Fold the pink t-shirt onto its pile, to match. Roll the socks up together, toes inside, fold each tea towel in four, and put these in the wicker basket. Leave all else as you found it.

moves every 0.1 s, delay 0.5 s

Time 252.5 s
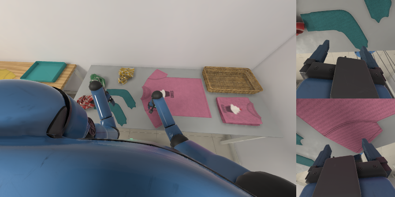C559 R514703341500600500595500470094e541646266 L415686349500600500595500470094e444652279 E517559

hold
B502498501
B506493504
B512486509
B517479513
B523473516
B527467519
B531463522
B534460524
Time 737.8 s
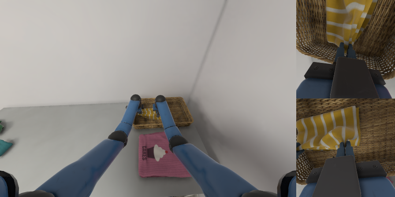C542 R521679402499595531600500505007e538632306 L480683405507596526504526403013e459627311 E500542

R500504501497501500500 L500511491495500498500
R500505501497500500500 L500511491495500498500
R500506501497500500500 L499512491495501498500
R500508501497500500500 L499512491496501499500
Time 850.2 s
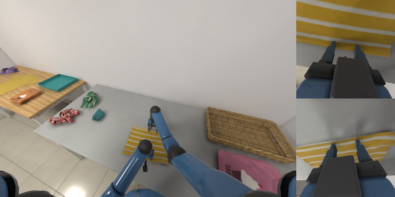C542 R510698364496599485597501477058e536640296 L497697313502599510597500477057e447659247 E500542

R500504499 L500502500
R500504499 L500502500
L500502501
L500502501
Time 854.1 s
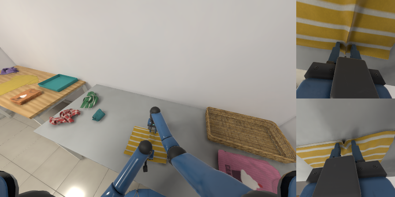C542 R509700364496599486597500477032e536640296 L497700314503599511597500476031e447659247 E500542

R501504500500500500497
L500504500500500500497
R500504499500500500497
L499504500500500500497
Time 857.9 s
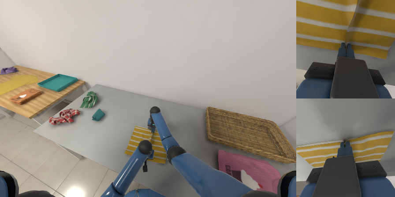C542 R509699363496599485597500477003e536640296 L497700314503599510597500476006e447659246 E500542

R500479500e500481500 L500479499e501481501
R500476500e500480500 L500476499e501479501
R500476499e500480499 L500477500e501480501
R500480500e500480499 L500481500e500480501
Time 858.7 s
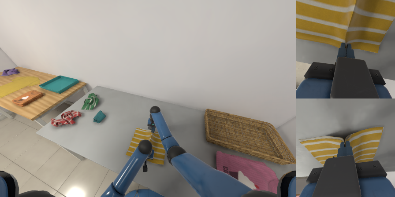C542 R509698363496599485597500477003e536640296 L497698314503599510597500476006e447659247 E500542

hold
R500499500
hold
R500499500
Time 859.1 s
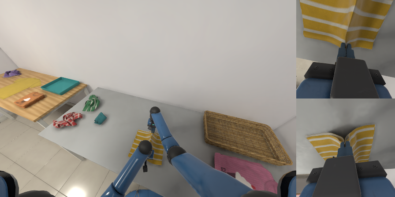C542 R509700363496599485597500477003e536640296 L497700314503599510597500476006e447659246 E500542

R500496500501501500500 L500497500
R500493501 L500493501501501501500
R501487501502501500500 L500486501503502501500
R503481502503502500500 L500481502504502500500
R505477502504503500500 L500476503505503500500
R506473503505504500500 L501472505507503501500
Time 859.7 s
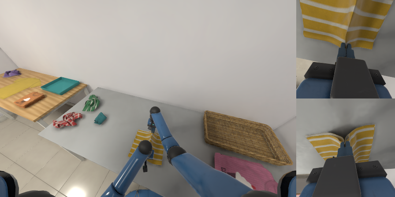C542 R509699363496599485597501476003e536640295 L497699314503599510597500476006e447659246 E500542

R508472503506506501500 L501472506507505502500
R509473504507508502500 L500473507507507503500
R512475503507510502500 L499474508508509505500
R515475502507511502500 L498475510508510505500
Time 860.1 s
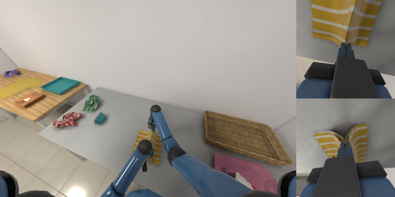C542 R511691364495599490596502473003e537642294 L497691315503599516596502473006e447659247 E500542

R516477502507512503500 L496477511507511505500
R517479502506512503500 L495478512507510506500
R516480503506511503500 L496480513508510506500
R514482503507511503500 L496482514507510506500
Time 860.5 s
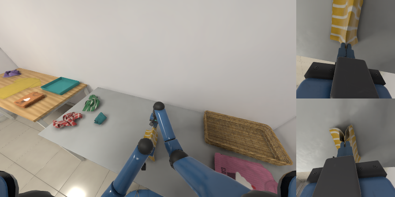C542 R516678366492600503592508461003e539644291 L497678318500596529592511462006e449659248 E500542

R513483503507511504500 L496483514506510507500
R513484504507511505500 L497484515505509508500
R513485505507511505500 L497484516505509508500
R514485505507511505500 L497485517505509508500
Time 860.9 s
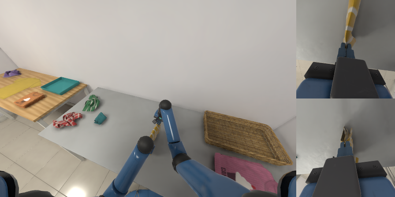C542 R523668367489598514583517447003e543646289 L495669324498592539583523450006e451658251 E500542

R513485505508511505500 L498486519505509508500
R513486504508512505500 L498487520505509508500
R511488504507511505500 L497487520505509508490
R510488504507511504500 L497487520504509508500
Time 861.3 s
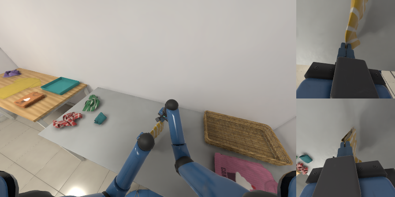C542 R528662368486596525573527437003e546648286 L493662330494589546574535442006e454658255 E500542

R508488504507511504500 L496488520505509508500
R506490504507511505500 L496489520505510508500
R504491503508511505500 L496490520505510508500
R502491503508511505500 L496490521505509507500
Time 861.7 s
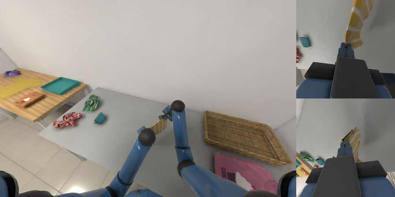C542 R534656371484590540557541429003e549650283 L492656340490584554558549435006e457657259 E500542

R500491503508510505500 L496491521505509507500
R500491503508510506500 L495492521505509507500
R500492502508510506500 L494492521506509507500
R500493502508510505500 L494492522506509507500
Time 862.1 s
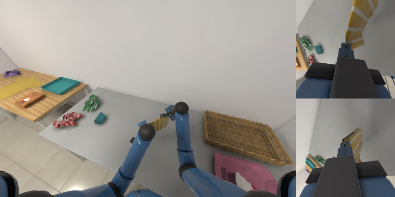C542 R536651372486584552541553426003e549651279 L491651349489578561542559431004e459656263 E500542

R500493502508510505500 L494493522505509507500
R500493503508510505500 L493493523505509507500
R499494503507509505500 L494494521505509506500
R499496502506508504500 L495496517504508505500
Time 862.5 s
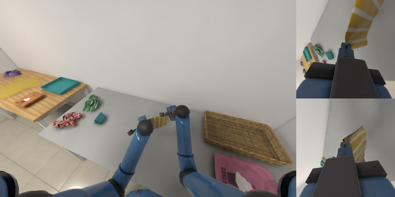C542 R536648373487577563527563427003e549653275 L489648357490573568528567431004e459655266 E500542

R499497501505506503500 L496497513503505504500
R499498500504504502500 L497497509502503502500
R500499500502502501500 L499499504501502501500
hold
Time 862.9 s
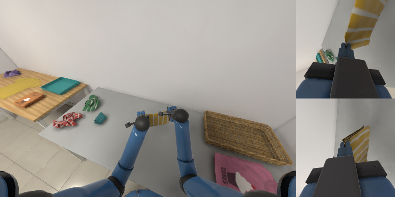C542 R536645375493568573510574433003e549655270 L486645368493566574510575434004e459654268 E500542

hold
hold
hold
hold
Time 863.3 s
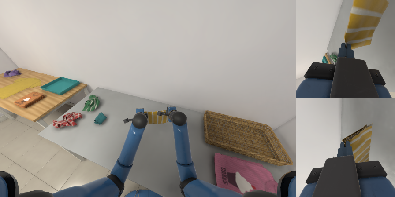C542 R536645375495564577505577436003e549656267 L485645371494564576505576436004e458654270 E500542

hold
hold
hold
hold
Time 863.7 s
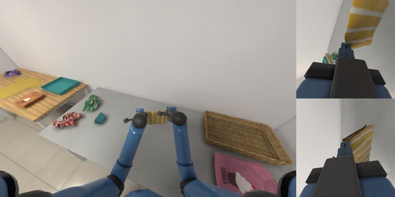C542 R536645375495564577504577436003e549656267 L485645371494564576505576436004e458654269 E500542

hold
hold
hold
hold
hold
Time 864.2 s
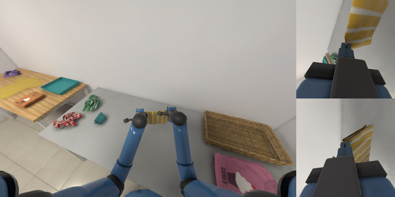C542 R536645375495564576505577436003e549656267 L485645371494564576505576436004e458654269 E500542

R500499497 L500498498
R500498495 L500497495
R501496492 L501496491
R502495488 L501495488
R502494485 L502494485
R502494483 L503494484
R502494485 L502494485500501500500
R501496487 L501495487
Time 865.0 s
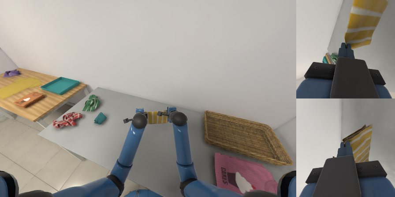C542 R536644373495564577505577436003e549656266 L485644370494564576505576436004e458654268 E500542

R501496491 L501496491
R501497494 L501497495
hold
L500499499
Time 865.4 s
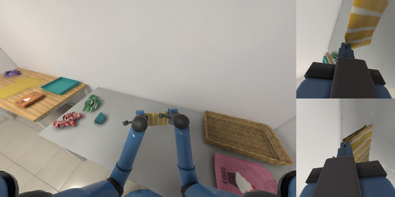C542 R537641366495564577505577436003e549657262 L486641363495564576504577436004e457655266 E500542

hold
R500500500500501500500
L500500500
hold
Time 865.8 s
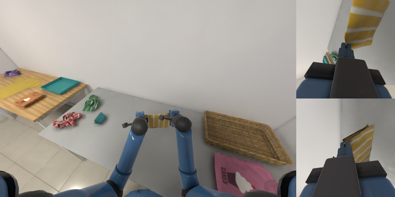C542 R537640363495564577505577436003e550657261 L486640360495564576504577436004e457655265 E500542

hold
hold
B500498499
B500494496
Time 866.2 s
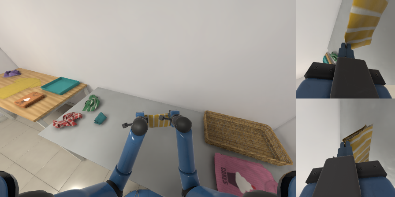C542 R537640363495564576504577436003e549657261 L486640360495564576504577436004e457655264 E500542

B499487492
B499479487
B498471483
B497465479
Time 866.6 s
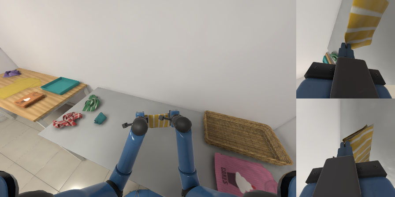C542 R537640363495564576504577436003e550657261 L486640360495564576504576436004e458655264 E500542

B497460476
B497455473
B496450470
B495447468
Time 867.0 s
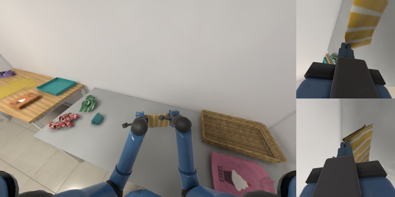C542 R538640363496564576504577436003e553657260 L487640360496564576504576436004e461655265 E500542

B495445466
B495444465
B496443465
B496444466
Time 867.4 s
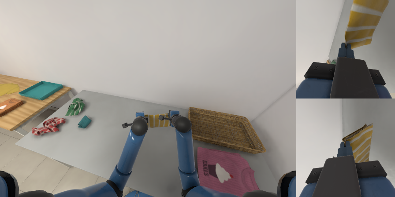C542 R538640363496564576504577436003e553657260 L486640360495564576504576436004e461655265 E500542

B495445467
B495448468
B496452470
B497457473
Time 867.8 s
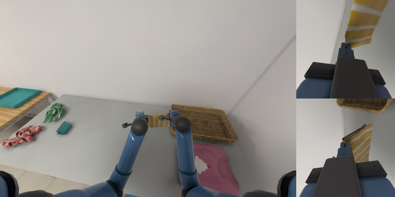C542 R537640363495564576504577436003e553657260 L486640360495564576504576436004e461655265 E500542

B497462477
B498467480
B499474484
B499481489
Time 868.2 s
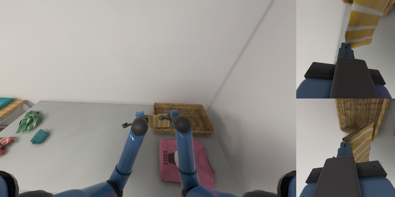C542 R537640363495564576504577436003e552657260 L486640360495564576504576436004e460655265 E500542

B499489493
hold
hold
hold
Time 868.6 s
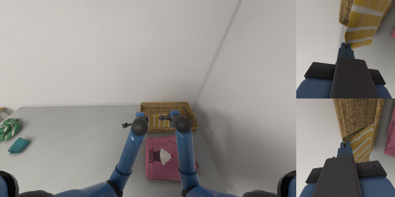C542 R537640363495564577504577436003e549657261 L486640360495564576504577436004e457655265 E500542

hold
hold
hold
hold
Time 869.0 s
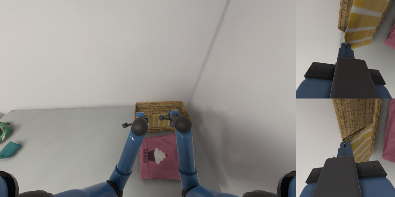C542 R537640363495564577504577436003e548657261 L486640360495564576504577436004e456655265 E500542

hold
hold
hold
hold
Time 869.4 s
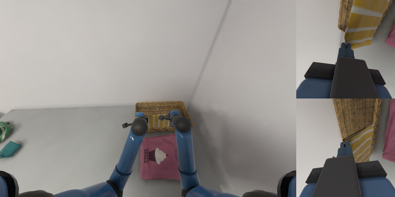C542 R537640363495564576504577436003e549657261 L486640360495564576504577436004e457655264 E500542

R501503500e500503500 L501503500e500503500
R501510500e500511500 L500510500e500511500
R500518500e500518499 L500518500e500518500
R499523500e500521498 L500523500e499521498
